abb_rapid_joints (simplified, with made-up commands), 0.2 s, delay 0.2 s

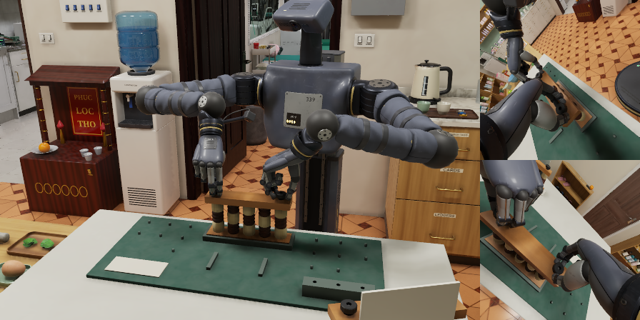R joints 89 43 -83 114 64 -72 52, 532 -95 149, -1 0 -100, 92 39 -1, 19, tips 14 30 124, 23 63 125, 6 63 125, -10 40 59, -21 39 53. L joints 78 37 -67 97 104 -77 -38, 499 71 149, 1 0 -100, 8 100 0, 19, tips 17 -30 124, 23 -63 125, 6 -64 125, -10 -40 59, -21 -39 54. Torso joints 673. Base. Camera 1492 432 630, -85 -40 -35, -43 90 -2
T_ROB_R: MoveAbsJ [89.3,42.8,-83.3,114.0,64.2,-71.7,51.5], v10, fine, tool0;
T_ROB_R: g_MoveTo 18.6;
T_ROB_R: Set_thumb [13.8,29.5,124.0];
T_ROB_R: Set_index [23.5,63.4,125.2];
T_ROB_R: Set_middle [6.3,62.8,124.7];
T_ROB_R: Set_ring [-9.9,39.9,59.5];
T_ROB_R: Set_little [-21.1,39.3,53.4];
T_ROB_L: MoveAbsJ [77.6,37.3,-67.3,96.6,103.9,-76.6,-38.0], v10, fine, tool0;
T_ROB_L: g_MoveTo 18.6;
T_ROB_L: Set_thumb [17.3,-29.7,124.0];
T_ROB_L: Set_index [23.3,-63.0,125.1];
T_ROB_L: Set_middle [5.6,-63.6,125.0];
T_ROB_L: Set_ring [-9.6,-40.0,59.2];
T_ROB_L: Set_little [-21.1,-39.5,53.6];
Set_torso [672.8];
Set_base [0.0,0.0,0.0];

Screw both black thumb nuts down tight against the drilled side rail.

T_ROB_R: MoveAbsJ [90.5,31.3,-85.3,112.6,55.2,-99.0,94.6], v300, fine, tool0;
T_ROB_R: g_MoveTo 5.1;
T_ROB_R: Set_thumb [15.9,32.0,124.1];
T_ROB_R: Set_index [23.5,62.4,125.2];
T_ROB_R: Set_middle [6.1,62.2,124.9];
T_ROB_R: Set_ring [-9.9,40.7,58.9];
T_ROB_R: Set_little [-20.7,39.6,52.1];
T_ROB_L: MoveAbsJ [80.9,25.6,-69.8,78.1,115.7,-98.2,-77.9], v400, fine, tool0;
T_ROB_L: g_MoveTo 4.1;
T_ROB_L: Set_thumb [15.3,-33.5,123.1];
T_ROB_L: Set_index [23.6,-61.9,125.0];
T_ROB_L: Set_middle [5.6,-61.7,124.8];
T_ROB_L: Set_ring [-9.7,-41.0,57.0];
T_ROB_L: Set_little [-21.0,-40.4,52.3];
Set_torso [674.0];
